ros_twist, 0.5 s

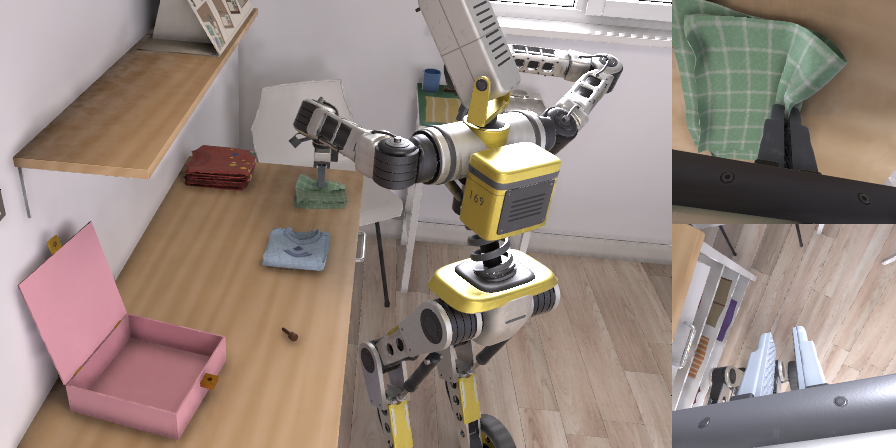R 394 -248 251, 30 2 -95, 6 -100 0, 18. L 560 110 29, -4 2 -100, 86 -51 -4, 3. Base. Camera -1008 992 1002, 73 -44 -53, -48 -87 6

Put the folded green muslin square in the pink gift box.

right_twist: {linear: {x: 0.000, y: 0.000, z: 0.000}, angular: {x: 0.00, y: 0.00, z: 0.00}}
right_gripper: {position: 0.018}
left_twist: {linear: {x: 0.002, y: -0.002, z: -0.010}, angular: {x: 0.00, y: 0.00, z: 0.00}}
left_gripper: {position: 0.005}
cmd_vel: {linear: {x: 0.000, y: 0.000}, angular: {z: 0.000}}
